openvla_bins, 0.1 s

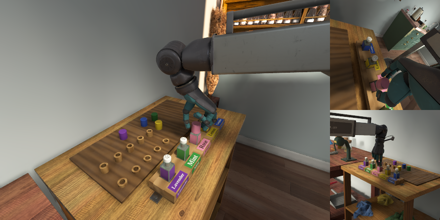R 102 50 494, -13 89 44, 99 8 12, 38, tips 15 21 122, 24 73 123, 6 75 123, -8 29 68, -17 31 59. Camera 367, -2 -89 -46

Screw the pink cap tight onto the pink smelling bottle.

127 128 129 127 91 108 115 128 128 128 128 128 128 128 128 128 128 128 128 128 128 128
